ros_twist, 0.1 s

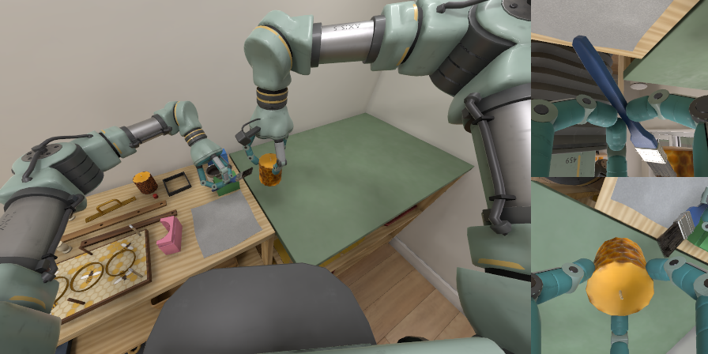R 457 -39 251, 0 0 -100, 94 33 1, 56, tips 0 -33 146, 29 18 146, -35 20 146. L 480 92 142, -53 -47 -70, 84 -40 -37, 8, tips 0 15 131, 7 -7 131, -7 -7 131. Base. Head -4 45. Camera 108 -5 547, 70 -5 -71, -6 -100 0

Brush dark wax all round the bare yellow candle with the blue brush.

right_twist: {linear: {x: 0.000, y: 0.000, z: 0.000}, angular: {x: 0.00, y: 0.00, z: 0.00}}
right_gripper: {position: 0.041}
right_thumb: {thumb_x: 0.000, thumb_y: 0.000, thumb_z: 0.000}
right_index: {index_x: 0.000, index_y: 0.000, index_z: 0.000}
right_middle: {middle_x: 0.000, middle_y: 0.000, middle_z: 0.000}
left_twist: {linear: {x: 0.000, y: 0.000, z: 0.000}, angular: {x: 0.00, y: 0.00, z: 0.00}}
left_gripper: {position: 0.000}
left_thumb: {thumb_x: 0.000, thumb_y: 0.000, thumb_z: 0.000}
left_index: {index_x: 0.000, index_y: 0.000, index_z: 0.000}
left_middle: {middle_x: 0.000, middle_y: 0.000, middle_z: 0.000}
cmd_vel: {linear: {x: 0.000, y: 0.000}, angular: {z: 0.00}}
head: {pan: 0.00, tilt: 0.00}
